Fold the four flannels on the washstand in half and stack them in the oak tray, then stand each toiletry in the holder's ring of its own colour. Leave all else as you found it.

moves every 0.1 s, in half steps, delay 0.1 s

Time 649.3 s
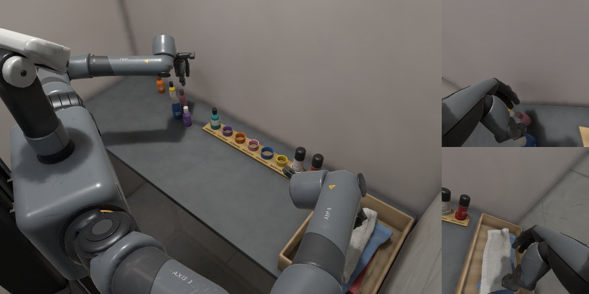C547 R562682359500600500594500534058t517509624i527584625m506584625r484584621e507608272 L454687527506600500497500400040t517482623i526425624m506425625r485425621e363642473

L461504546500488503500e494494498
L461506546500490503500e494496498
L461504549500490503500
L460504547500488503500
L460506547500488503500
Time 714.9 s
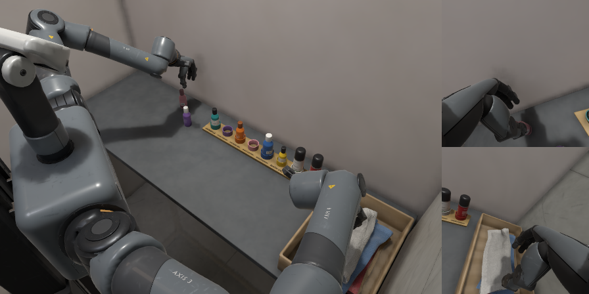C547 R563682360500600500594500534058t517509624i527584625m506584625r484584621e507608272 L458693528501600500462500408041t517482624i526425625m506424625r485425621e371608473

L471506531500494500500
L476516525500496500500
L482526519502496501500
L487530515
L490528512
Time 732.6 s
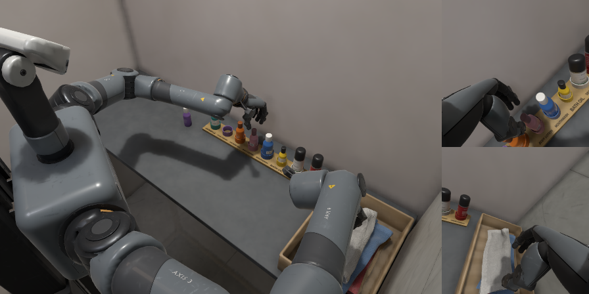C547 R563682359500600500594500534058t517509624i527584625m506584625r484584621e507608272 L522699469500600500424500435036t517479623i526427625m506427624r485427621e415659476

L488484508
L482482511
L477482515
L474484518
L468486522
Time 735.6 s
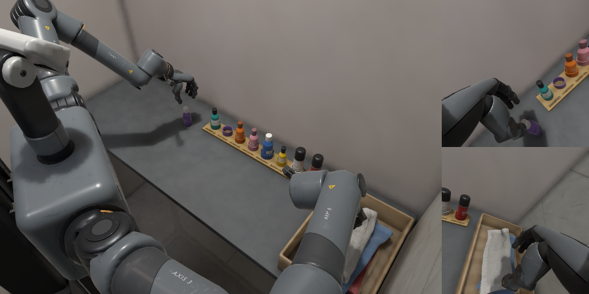C547 R563682359500600500594500534058t517509624i527584625m506584625r484584621e507608272 L458698505500600499427500432040t516481623i526425625m506425625r485424621e372595467

L491522511
L494516508
hold
L500502500
hold
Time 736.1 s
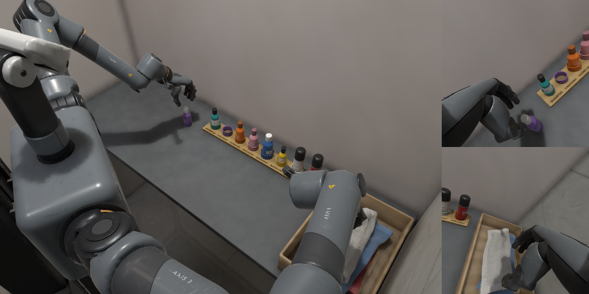C547 R563682360500600500594500534058t517509624i527584625m506584625r484584621e507608272 L457702507500600500427500432040t516481623i526425625m506425625r485424621e372598468

hold
L497504500r500501500
L497508500503498500500
L498514499
L498518499
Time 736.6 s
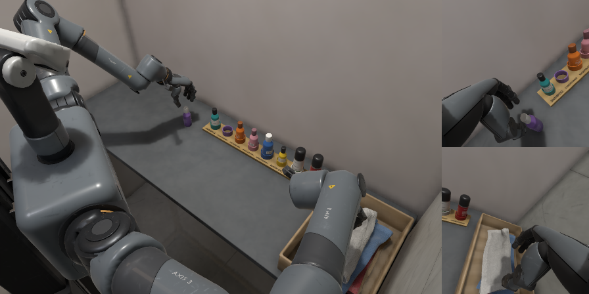C547 R562682359500600500594500534058t517509624i527584625m506584625r484584621e507608272 L457703507500600501427501431041t516482623i526425625m506425625r485425621e371600469

L497520500
L498520499
L500520500
L500520500
L500520500
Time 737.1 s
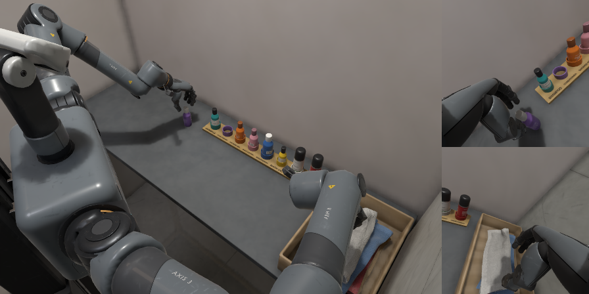C547 R562682359500600500594500534058t517509624i527584625m506584625r484584621e507608272 L457709507500600501427500431041t516482623i526425625m506425625r485425621e370605471

L500520500
L500516500
L500510500
L500504500
hold
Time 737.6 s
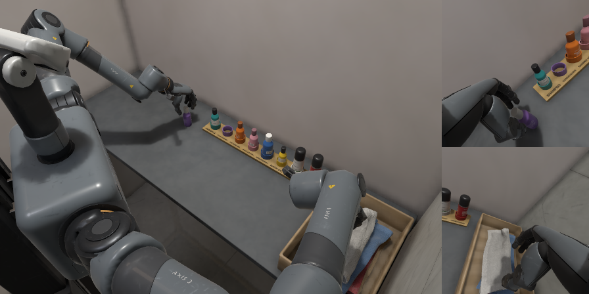C547 R563682359500600500594500534058t517509624i527584625m506584625r484584621e507608272 L457712507500600501427500431041t516482623i526425625m506425625r485425621e370609473

hold
Li500502499r500503500
Lt501495500i500504499m500501500
Lt500498500i500503500m500502500r500501500
Lt500498500i500501500m500501500r500501500
Lt500494499i500503500m500503500
Lt500499500i500501500m500501500
Lt501496500i500503500m500502500r500505500
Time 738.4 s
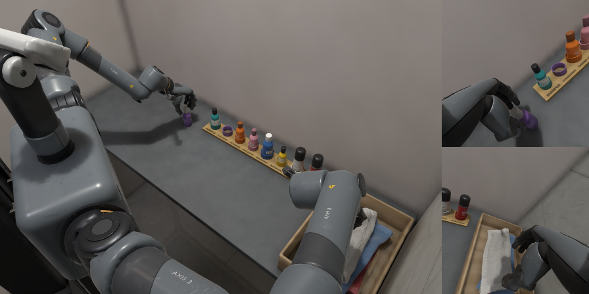C547 R563682359500600500594500534058t517509624i527584625m506584625r484584621e507608272 L457712507500600501427501431032t517477623i526429624m506427624r485428621e370609473

Lt500498501i500503500m500504500r500504500
Li500504500m500505500r500504500
Lt500497500i500504500m500505500r500504500
Lt500496500i500504500m500505500r500504500
Lt500496500i500504500m500505500r500504500
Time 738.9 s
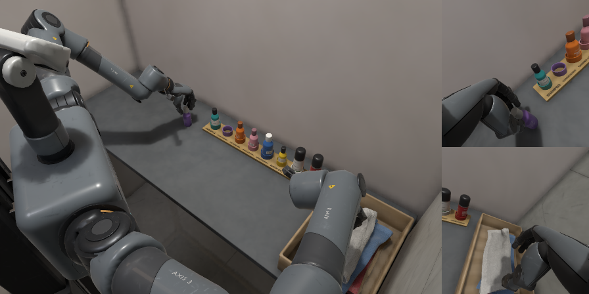C547 R563682359500600500594500534058t517509624i527584625m506584625r484584621e507608272 L457712507500600501427501431024t517474624i525434624m506433624r486433621e370609473

Lt500496500i500504500m500505500r500504500
Lt500496500i500504500m500505500r500504500
Lt500496500i500504500m500505500r500504500
Lt500496500i500502500m500505500r500504500
Lt500501500i500499500m500503500r500504500
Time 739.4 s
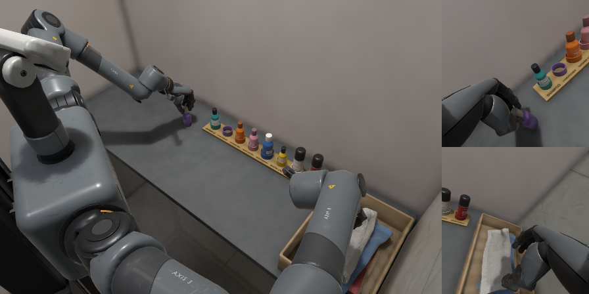C547 R563682359500600500594500534058t517509624i527584625m506584625r484584621e507608272 L457712507500600501427501431013t517469624i525438625m506440625r486439621e370609473

Lt500495498i500503499m500501499r500505500
Lt501490497i500505499m500501499
Lt501491498i500504499
Lt501492498i500504499m500502499
Lt501492498i500505499m500503499
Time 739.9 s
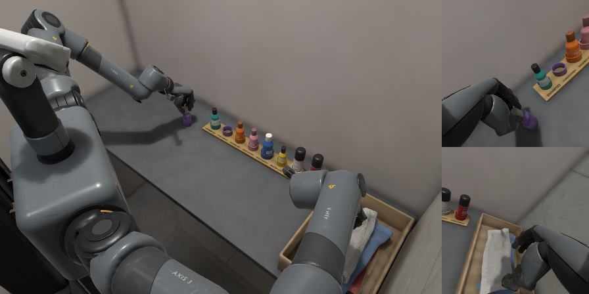C547 R562682359500600500594500534058t517509624i527584625m506584625r484584621e507608272 L457712507500600501427501431012t517467623i525439625m506440625r487445621e370609473

Lt501491497i500506498m500504498r500501500
hold
Lt501490497
L500498500
L500492500i500506498
L500484500t502489497
L501480498
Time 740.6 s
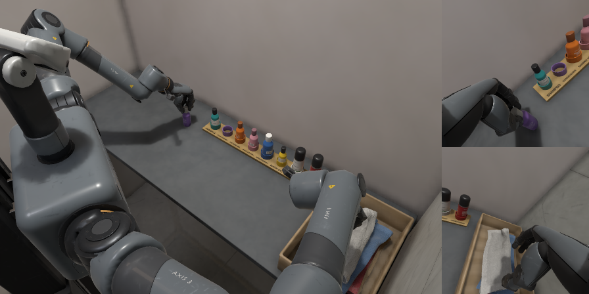C547 R562682360500600500594500534058t517509624i527584625m506584625r484584621e507608272 L457711507500600501427501431011t517467623i525439624m506440624r487446621e370608472

L503476497
L504472495497502500500t502488497i499507498m500505499
L504472495t502487497
L508474491i499508498m500505498
L513478488
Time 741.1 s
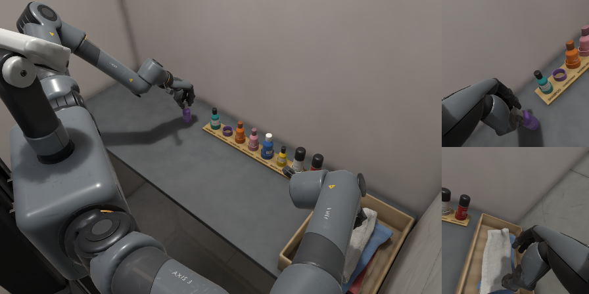C547 R563682360500600500594500534058t517509624i527584625m506584625r484584621e507608272 L457705506500600500427500432011t517467623i525439625m506440625r487446621e371601470

L518478481
L525480474
L530482471
L533486468
L534486469
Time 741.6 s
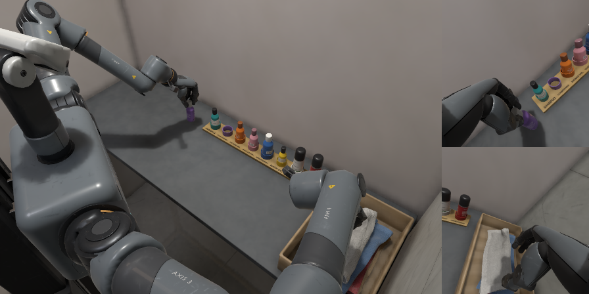C547 R563682359500600500594500534058t517509624i527584625m506584625r484584621e507608272 L465699499500600500427500432011t517467624i525439625m506440625r487446621e371603470

L534490469
L533492470
L533494470
L533496470
L534498469
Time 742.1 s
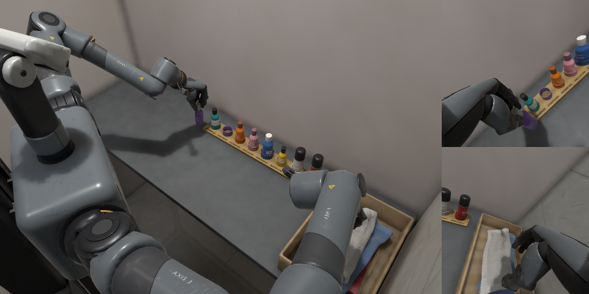C547 R562682360500600500594500534058t517509624i527584625m506584625r484584621e507608272 L474697491500600500427500432011t517467624i525439625m506440625r487446621e371615475

L536498470
L537498471
L536500473
L535500477
L533498483
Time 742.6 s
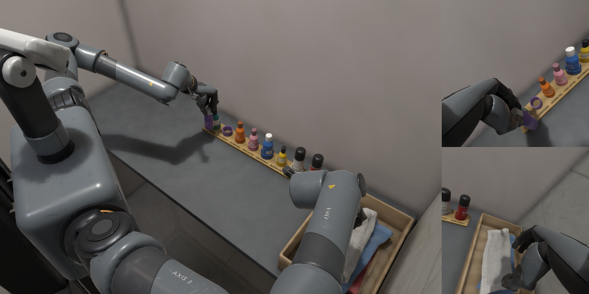C547 R563682360500600500594500534058t517509624i527584625m506584625r484584621e507608272 L483697484500600500427500432011t517467624i525439625m506440625r487446621e376633479

L531498492
L530500502
L533502510
L537504518
L533506520
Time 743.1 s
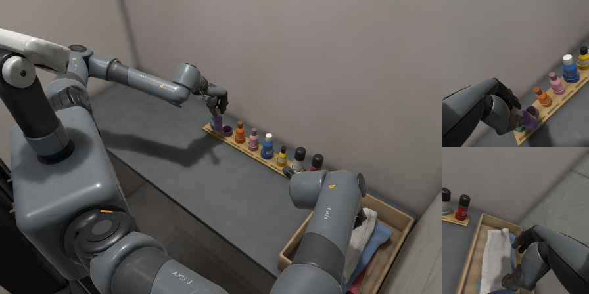C547 R562682359500600500594500534058t517509624i527584625m506584625r484584621e507608272 L492697484500600500427500432011t517467624i525439625m506440625r487446621e384643481

L527506518
L521508515
L512512513
L509512511
L506512508
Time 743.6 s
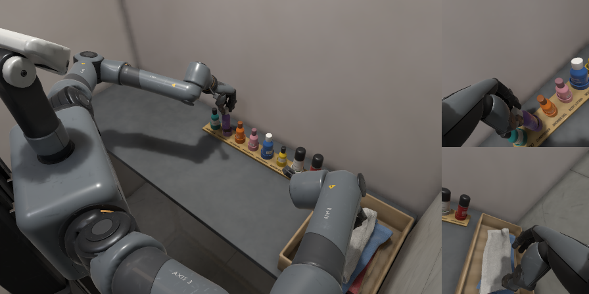C547 R563682359500600500594500534058t517509624i527584625m506584625r484584621e507608272 L498700489500600500427500432011t517467624i525439625m506440625r487446621e389647481

L503506505
L500502503
hold
L498500499
hold
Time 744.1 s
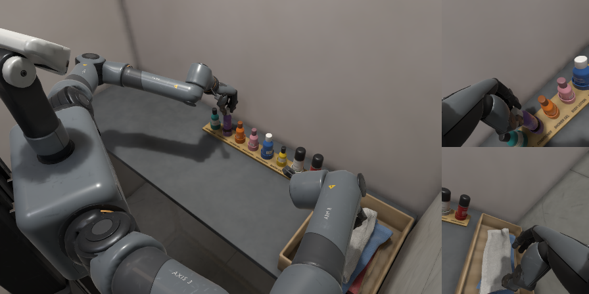C547 R563682359500600500594500534058t517509624i527584625m506584625r484584621e507608272 L499701489500600500427500432011t517467624i525439625m506440625r487446621e389648481

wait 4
L499502502
L499504502
L500506500
L501508498
L500510500
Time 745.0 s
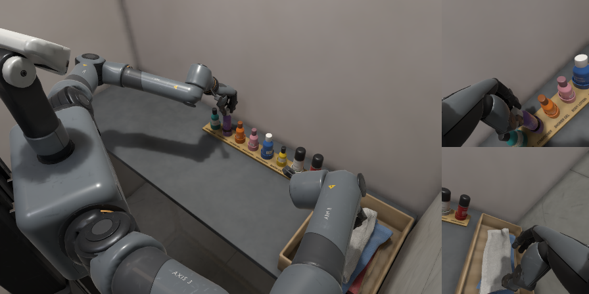C547 R563682360500600500594500534058t517509624i527584625m506584625r484584621e507608272 L499703490500600500427500432011t517467624i525439625m506440625r487446621e389648481

L498510499
L498510499
L500510500
L500510500
L500510500
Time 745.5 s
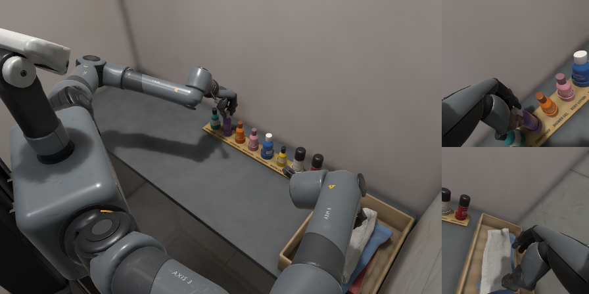C547 R563682360500600500594500534058t517509624i527584625m506584625r484584621e507608272 L498706489500600500427500432011t517467624i525439625m506440625r487446621e389650480

L500510500
L500510500
L500510500
L498510499
L498508499
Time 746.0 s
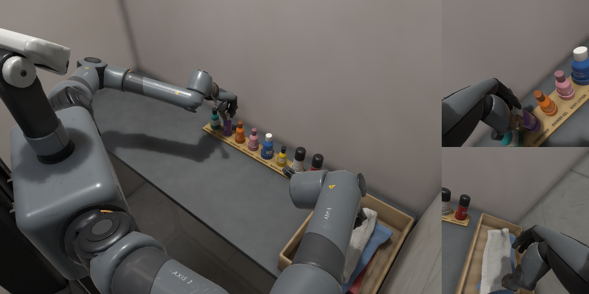C547 R563682360500600500594500534058t517509624i527584625m506584625r484584621e507608272 L499708490500600500427500432011t517467624i525439625m506440625r487446621e389651480

hold
L500502500
hold
L500502500
L500504500
hold
L500500500
hold
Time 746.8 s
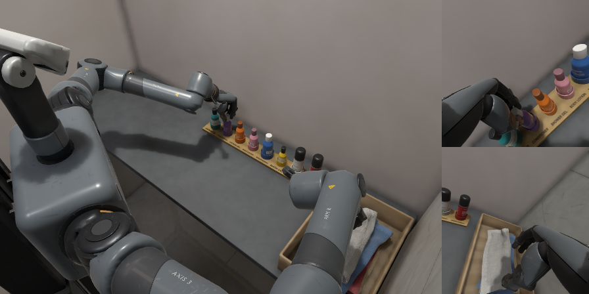C547 R562682359500600500594500534058t517509624i527584625m506584625r484584621e507608272 L498709489500600500427500432011t517467624i525439625m506440625r487446621e389652480

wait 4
Lt501494498i500504498m500502499
Lt501500500i500501500m500501500
Lt500501500i500499500m500499500r500499500
Lt500501500i500498500m500498500r500498500
Lt500502500i500497500m500497500r500497500
Lt500502500i500497500m500497500r500496500
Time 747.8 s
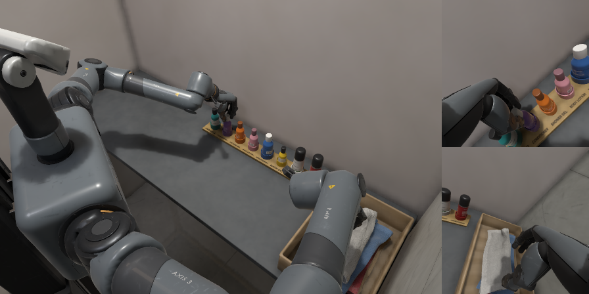C547 R562682359500600500594500534058t517509624i527584625m506584625r484584621e507608272 L498709489500600500427500432015t517469624i525437625m506438625r487444621e389652480

Lt500508500i501492500m500492500r499490500
Lt500509500i501491500m500490500r499485500
Lr499487500
hold
hold
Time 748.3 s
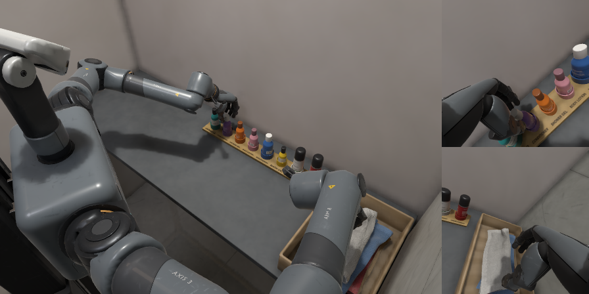C547 R563682359500600500594500534058t517509624i527584625m506584625r484584621e507608272 L498709489500600500427500432035t517479624i526427625m506428625r485428621e389652480

hold
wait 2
L500494500
L500486500
L500476500
L498470499
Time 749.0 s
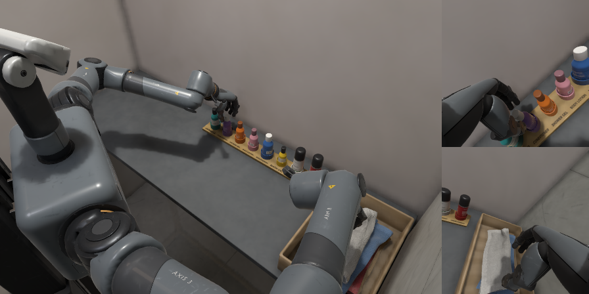C547 R563682360500600500594500534058t517509624i527584625m506584625r484584621e507608272 L499707489500600500427500432035t517479624i526427625m506427625r485428621e389651480

L500464500
L500462500
L500472500
L500486500
hold
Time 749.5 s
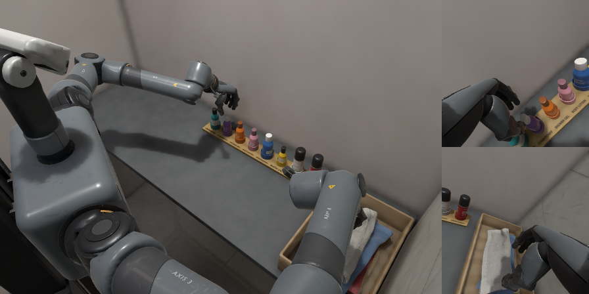C547 R563682359500600500594500534058t517509624i527584625m506584625r484584621e507608272 L498699489500600500427500432035t517479624i526427625m506427625r485428621e389647481

hold
hold
L496494502
L493488502
L490482502
L487478502
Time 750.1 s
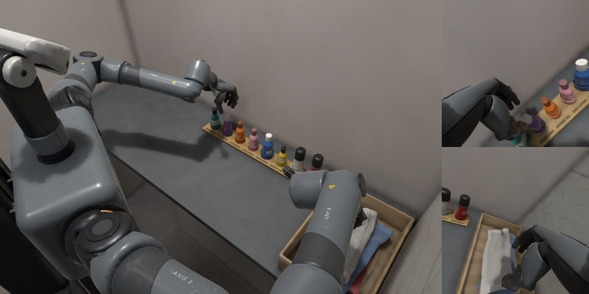C547 R563682359500600500594500534058t517509624i527584625m506584625r484584621e507608272 L497697490500600500427500432035t517479624i526427625m506427625r485428621e388645481

L483474504500498500500
L478472505t500501500i500499500m500499500r500498500
L471472509500500500500t500504500i500497500m500497500r500496500
L467474511500502500500t500501500i500499500m500499500r500499500
L461476512500504500500t500506500i501495500m500494500r500495500
